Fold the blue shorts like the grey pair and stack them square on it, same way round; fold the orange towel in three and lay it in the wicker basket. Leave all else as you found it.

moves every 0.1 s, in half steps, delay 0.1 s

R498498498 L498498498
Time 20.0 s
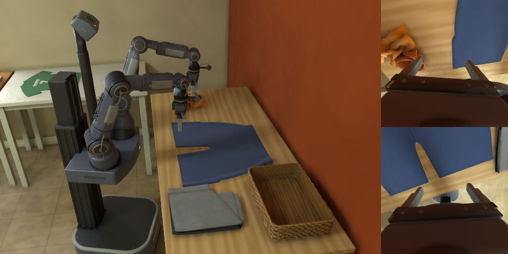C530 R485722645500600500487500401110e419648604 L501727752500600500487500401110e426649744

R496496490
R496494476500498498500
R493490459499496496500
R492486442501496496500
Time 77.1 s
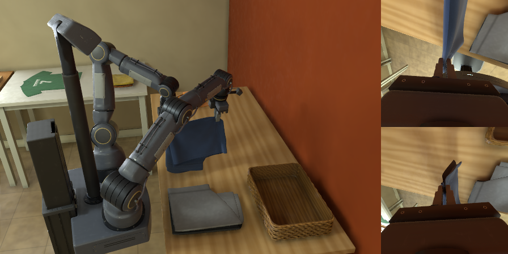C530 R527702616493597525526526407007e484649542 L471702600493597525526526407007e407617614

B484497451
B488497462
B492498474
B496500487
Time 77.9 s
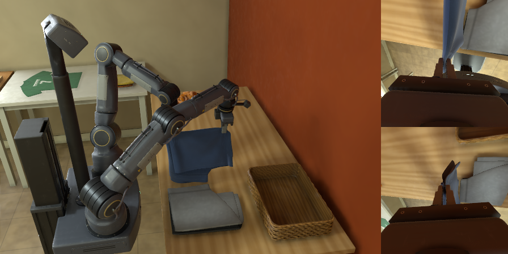C530 R532702594497597525512526404007e477649525 L474702587497597526512526404007e413617609

hold
hold
hold
hold
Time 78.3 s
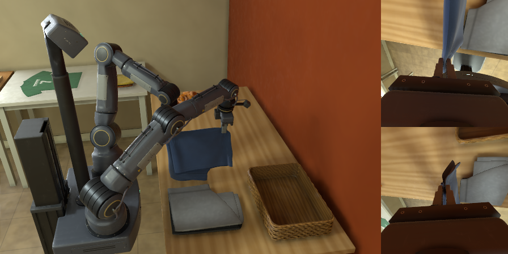C530 R532702594497597525512526404007e477649525 L474702587497597526512526404007e413617609

hold
hold
hold
hold
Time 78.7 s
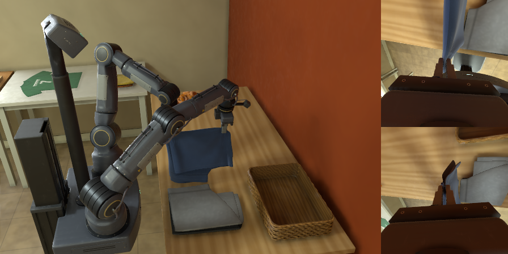C530 R532702594497597525512526404007e477649525 L474702587497597526512526404007e413617609

hold
hold
hold
hold
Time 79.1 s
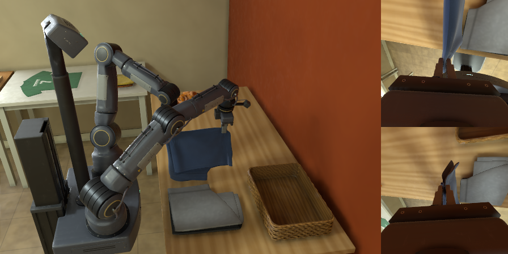C530 R532702594497597525512526404007e477649525 L474702587497597526512526404007e413617609

hold
hold
hold
hold
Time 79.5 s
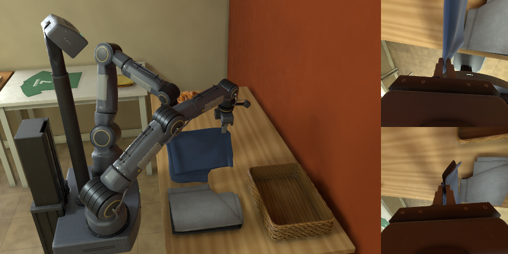C530 R532702594497597525512526404007e477649525 L474702587497597526512526404007e413617609

hold
hold
hold
hold
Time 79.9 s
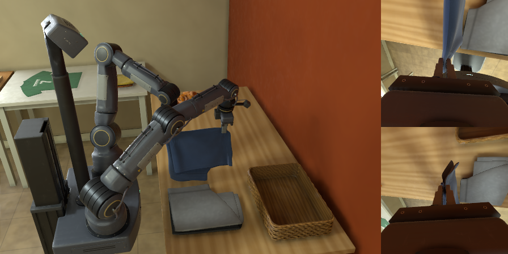C530 R532702594497597525512526404007e477649525 L474702587497597526512526404007e413617609

hold
hold
hold
hold
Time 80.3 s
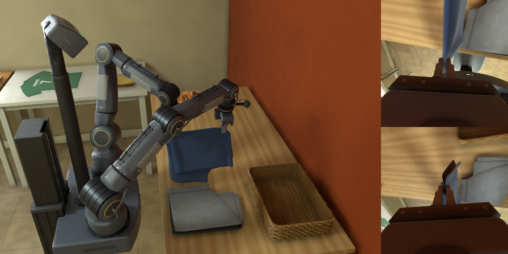C530 R532702594497597525512526404007e477649525 L474702587497597526512526404007e413617609

hold
hold
hold
hold
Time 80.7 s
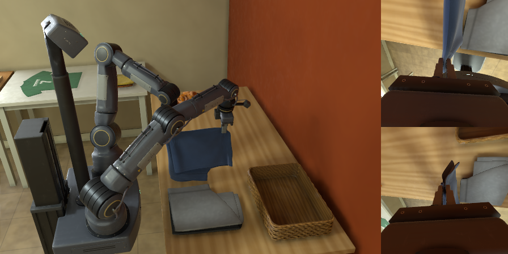C530 R532702594497597525512526404007e477649525 L474702587497597526512526404007e413617609

hold
hold
hold
hold
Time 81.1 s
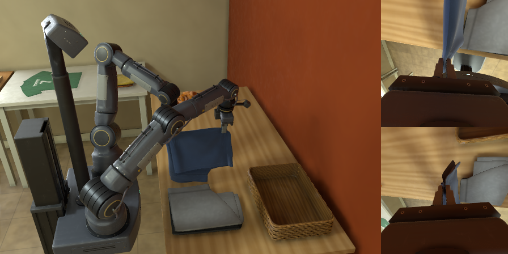C530 R532702594497597525512526404007e477649525 L474702587497597526512526404007e413617609

R497500509504500501500 L497500509504500501500
R495500519508500501500 L495502519506500501500
R493506532513500502500 L493506532511500502500
R490510538514500502500 L490510538514500502500
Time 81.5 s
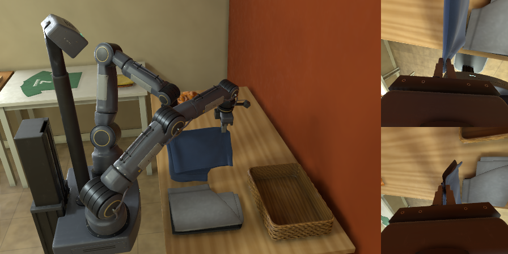C530 R531702597496596529512529405007e477650525 L474702590496596529512529405007e413617609

R492518538516500501500 L490518538516500501500
R494522536516500501500 L492524534516500501500
R494530525516502501500 L495530527514500502500
R495536519514502502500 L497536519514502502500
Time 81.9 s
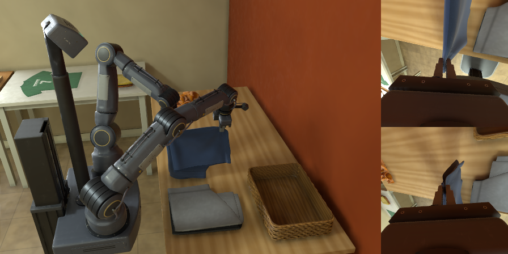C530 R530707605495592539512539409007e478651526 L472707598495592539512539409006e414617609

R497538509513500502500 L497540507513500502500
R500540498508500501500 L498542498508500501500
R501540484506500499500 L499540484504500501500
R501536469504500499500 L501536471504500501500
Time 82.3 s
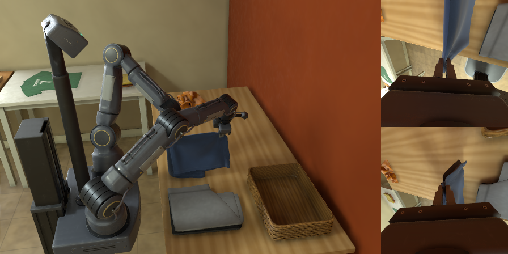C530 R530716607494589545511546412007e480652524 L472716599494589546512546412006e422618609

R503532459504500501500 L503532459
R504530453 L504530451502500500500
R504524451 L503526449502500500500
R504520451504500499500 L504520451504500499500
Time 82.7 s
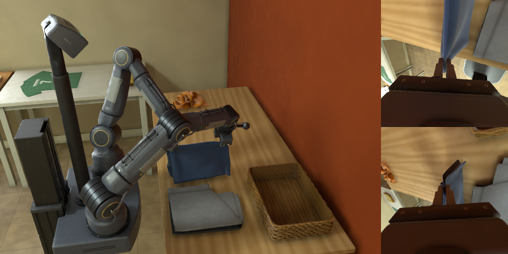C530 R531723599494588547511548413007e482649517 L473723591494588547511548413006e433620605

R506514450 L504516451
R506510450504500501500 L504512451502500502500
R506508450 L503510449502500502500
R505508448504500499500 L505508448504500501500
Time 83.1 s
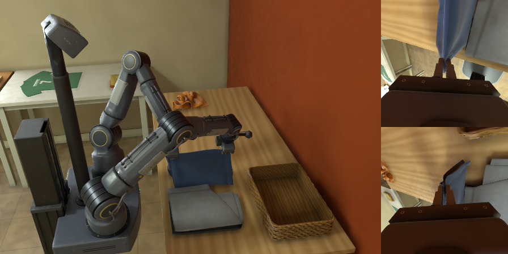C530 R532726589493587550511550414007e484646509 L474726581493587549511550414006e442622599

R504510453504500499500 L504510451504500499500
R504512455504500501500 L504512453504500499500
R503516457 L502516455
R504520455504500499500 L502520455502500502500
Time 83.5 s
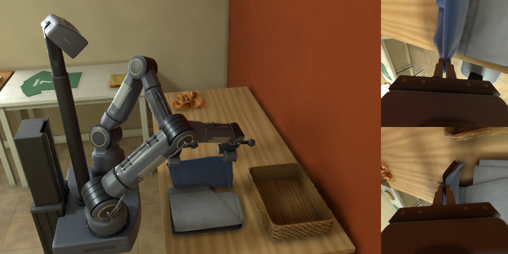C530 R533729579493585552511552415007e485645501 L476729571493585552511552415006e450625591

R503522457504498499500 L503524459502498502500
R503526457 L503526459504498499500e538528463
R503528461504500501500 L503528459504500499500
R503528461 L503530459
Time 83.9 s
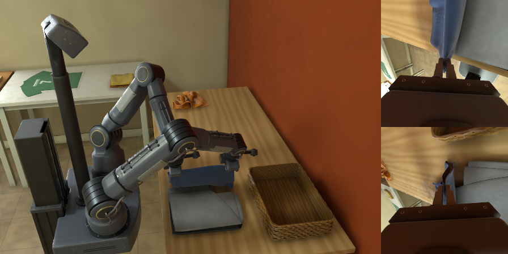C530 R534735570493584553512554417007e488645494 L477734562493584554512554417006e457630582

R503530461 L503530459502500500500
R503530461504500499500 L503530461502500500500
R503530461 L503530461502500502500
R505528459504500499500 L503530461502500502500
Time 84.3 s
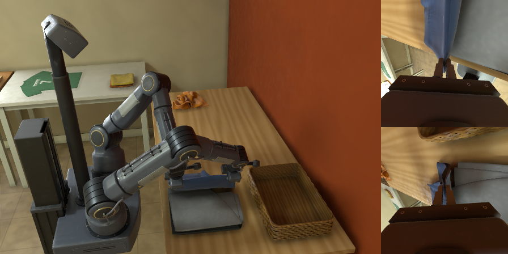C530 R535741562492583556511556418007e490648487 L478741554492583555511556418006e463636573

R503528461 L503530459504500499500
R503528461502500502500 L503528459
R503526461504500501500 L501526459502500500500
R503528459 L503526459502500502500
